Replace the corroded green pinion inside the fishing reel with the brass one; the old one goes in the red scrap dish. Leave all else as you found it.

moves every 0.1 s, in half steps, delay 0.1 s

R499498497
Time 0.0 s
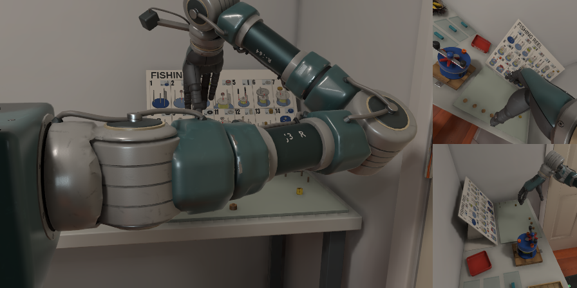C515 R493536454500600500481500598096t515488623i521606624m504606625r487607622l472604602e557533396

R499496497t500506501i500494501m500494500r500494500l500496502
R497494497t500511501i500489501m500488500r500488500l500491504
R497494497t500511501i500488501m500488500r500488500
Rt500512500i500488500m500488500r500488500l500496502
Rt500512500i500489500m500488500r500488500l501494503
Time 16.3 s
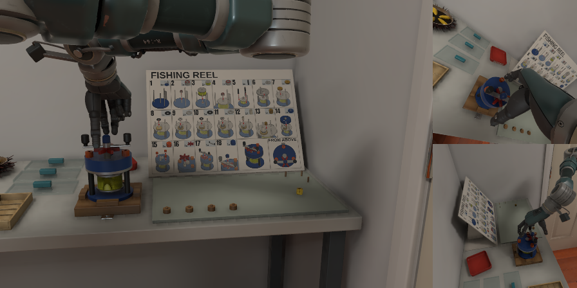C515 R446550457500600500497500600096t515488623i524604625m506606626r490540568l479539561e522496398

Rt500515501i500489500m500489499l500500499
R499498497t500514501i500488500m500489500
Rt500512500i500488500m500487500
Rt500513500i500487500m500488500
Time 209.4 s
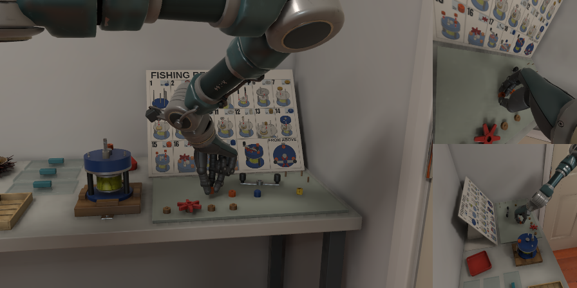C515 R501583469501600500552500585007t514535624i524558626m506557626r490542558l478541552e528491389

R499508497
hold
hold
hold
hold
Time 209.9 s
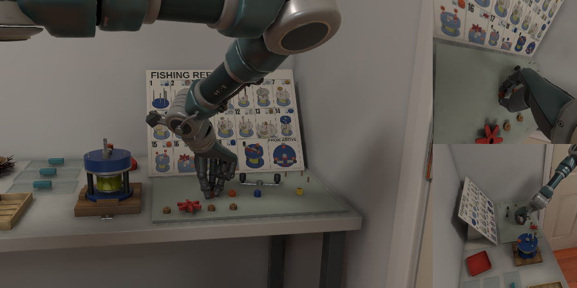C515 R501584469501600500552499585007t514535624i524558626m506557626r490542558l478541552e527491389

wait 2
Rt500504499i499498499m500498499
Rt501500500i500499500m500499500
Rt500499500i500501500m500501500
Rt500499500i500502500m500502500
Rt500498500i500503500m500503500
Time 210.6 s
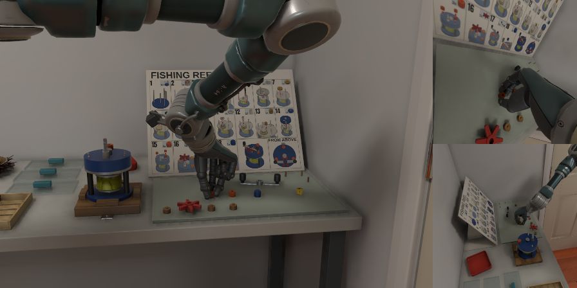C515 R501584469501600500552499585010t514533625i524559626m506557626r490542558l478541552e527491389

Rt500498500i500503500m500503500
Rt500498500i500503500m500504500r500500501l500500501
Rr500500502l500500503
Rt501500500l500500503
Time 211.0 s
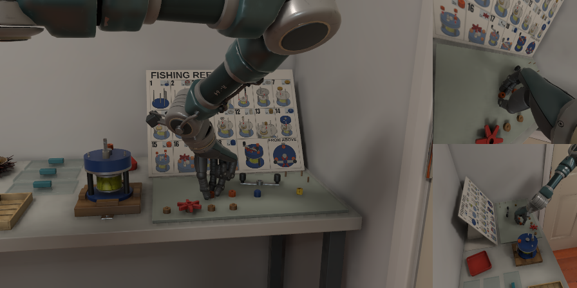C515 R501584469501600500552499585016t514531625i524562626m506561626r490542558l478541552e527491389

Ri500499500r500497504l501498505
Ri500499500m500500499r500498504l501498503
Rr500498503l500500502
Rr500500502l500500502
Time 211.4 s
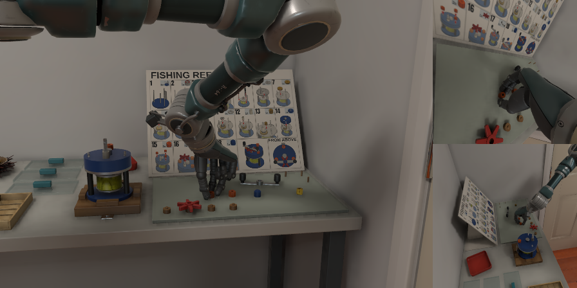C515 R501584469501600500552499585016t515531625i524562626m506562625r490540563l478540557e527491389

Rr500500502
R499494497
R497486497r500501501
R497472497r500501501
R497458497
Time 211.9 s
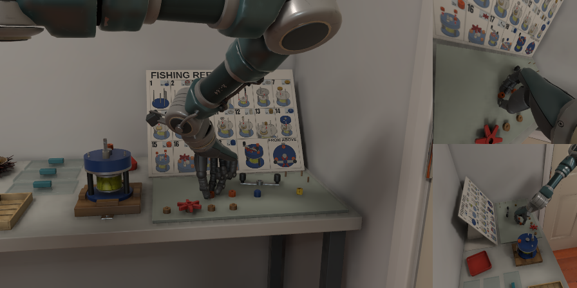C515 R501583469501600500552499585016t515531625i524562626m506562625r490540565l478539559e528490388

R499460497
hold
R499494497
hold
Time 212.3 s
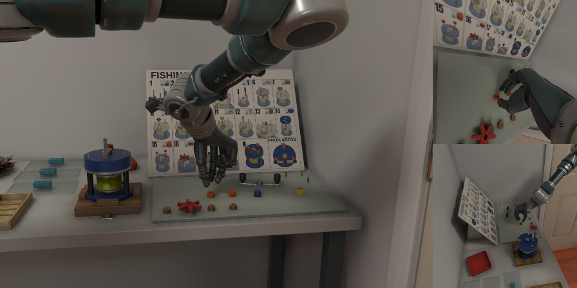C515 R501577468501600500552499585016t515531625i524562626m506562625r490540566l478539559e529490386

hold
R483478500t500506500i500494500m500496500
R465456501500502500500
R445432504500514500500t500505500m500495500
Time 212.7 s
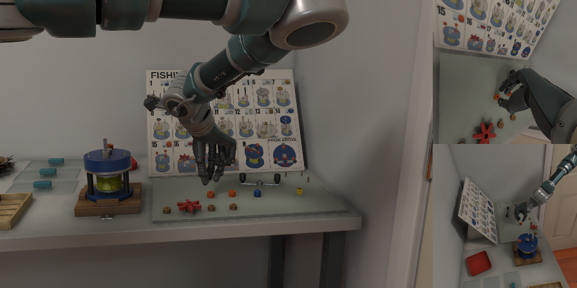C515 R498573469501600500553499585008t515535625i524558626m506559625r490540566l478539559e529489386

R434422504500532500500t501505499i499497499m500498500
R428414503500560500500t501514495i499493497m500494497r500500498l501500499
R427414505500586500500t500501500i501500500m500499500r499500500l501500500e439464598
R422416505500604500500t499496501i501502501r500500501
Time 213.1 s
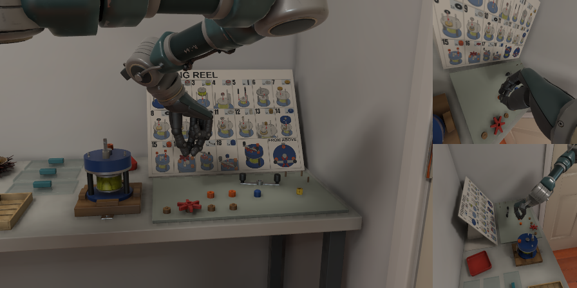C515 R486559470500600500575500566000t515544622i523553624m506555624r490540565l479539559e525486394

R420422506499610497500r500500501
R412438503499612497500e388462606
R406454503498614499500e373444595
R397470504501614498500e365436579
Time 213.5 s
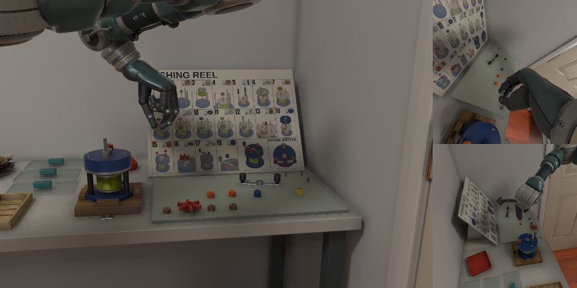C515 R467545471500600500599500487003t515538624i524556625m506556625r490540566l479539559e500476421

R392482506501610498500e370468566
R396494508503598499500e396510551
R410506505502590501500e425538537
R444514499501598503500e461546523
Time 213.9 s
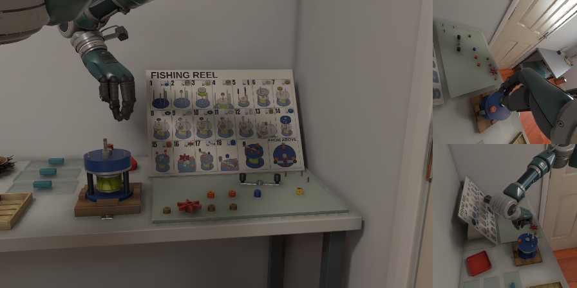C515 R446543473501600500567500426003t514538624i524556625m506556625r490540566l479539559e478474432

R477518497501612503500e497542507
R500518496502622501500e529530492
R502518494502626501500
R500518496502628501500
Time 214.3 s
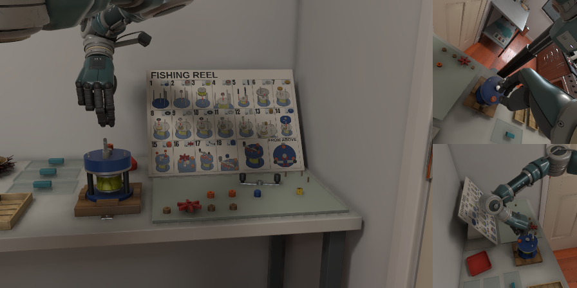C515 R444546473501600500492500400003t514538624i524556625m506556625r490540566l479539559e482480431

R498518495502626501500
R500520496502626501500
R500518496504626501500
R500518496504628501500e594494432
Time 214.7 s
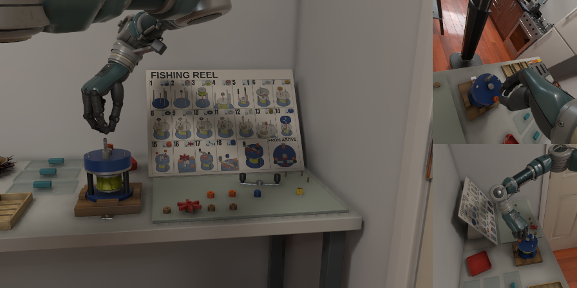C515 R444550473502600499418501443003t514538624i524556625m506556625r490540566l479539559e500483422

R497518497504626501500
R497516497504616501500
R497514497504604501500
R496510499504580501500
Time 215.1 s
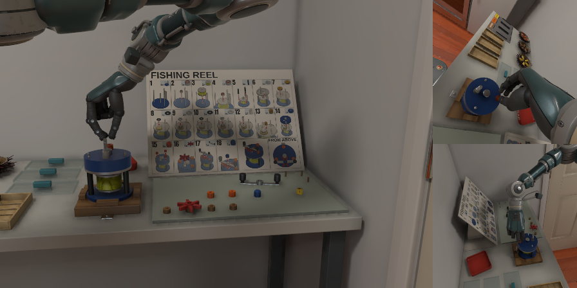C515 R444554473501600499402501520003t514538624i524556625m506556625r490540566l479539559e513480409

R496504499503544503500
hold
hold
hold
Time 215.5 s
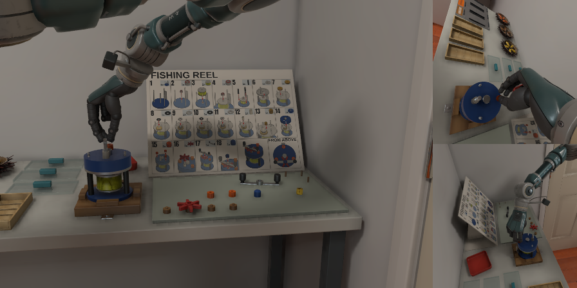C515 R443554473500600500408500538003t514538624i524556625m506556625r490540566l479539559e515478407

hold
hold
R500500496
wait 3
Ri497501500m498500500
hold
hold
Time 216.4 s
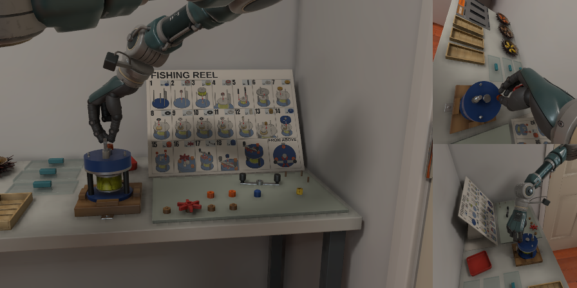C515 R443555473500600500408500538003t515538624i522556625m505556625r490540566l479539559e516478407

hold
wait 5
R499512497
R501524498499498497500
R501520498498480499500
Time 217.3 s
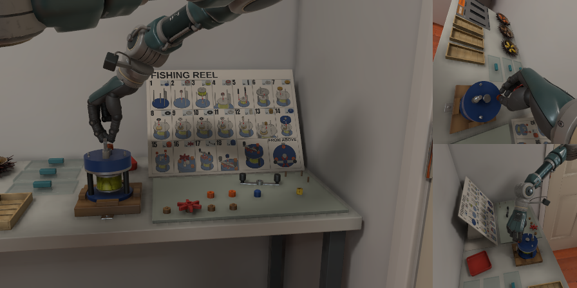C515 R443556473500600500408500538003t515538624i521556625m504556625r490540566l479539559e515479407

R503512497498456499500m500501502
R505512498498422499500m500503504
R503512497499396497500t500500501
R503512497498380499500m500504504
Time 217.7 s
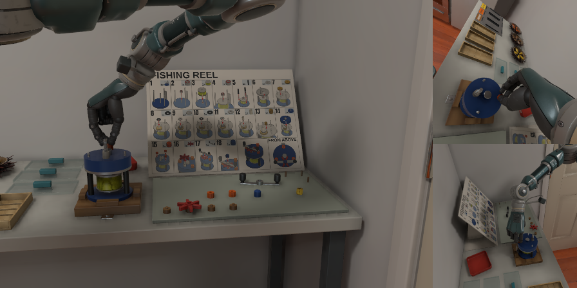C515 R444556473500600501400500501002t515538624i521556625m504553624r490540566l479539559e509484414

R504512495498374499500m499508505e411516572
R502512494498372499500t498498501m499512506
R501510496499372497500t497496501m499516507
R501510496497372497500
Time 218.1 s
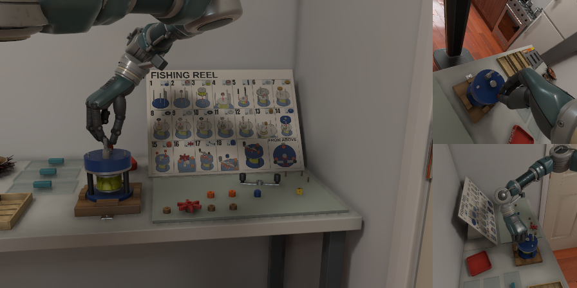C515 R444556473499600501434500425000t516540625i521556625m504552624r490540566l479539559e492486427

R501510496497372497500
R501508496497372497500t500501499m500506502
R501508496499372497500m500509502e442484520
R501508496499372497500t500501499m500512503
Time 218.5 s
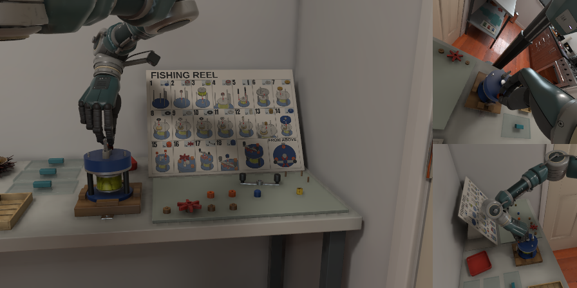C515 R444557473499600501517501401002t514537625i521557625m504552624r490540566l479539559e477484433

R503504499499372497500m499515505
R503504499497374497500i500501500m499515506
R501504498499374497500t501501500m498512506
R501504496499372497500m498508505
